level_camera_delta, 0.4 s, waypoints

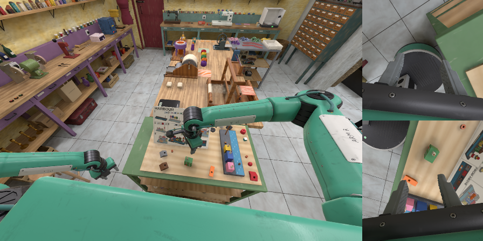R 44 539 285, 0 100 -1, -41 1 91, 49. L -415 753 225, 0 100 1, 73 -1 68, 59. Base. Camera 855, 0 76 65, 100 0 0

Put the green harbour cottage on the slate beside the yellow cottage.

R510623531500557500503 L500500500 B500500500
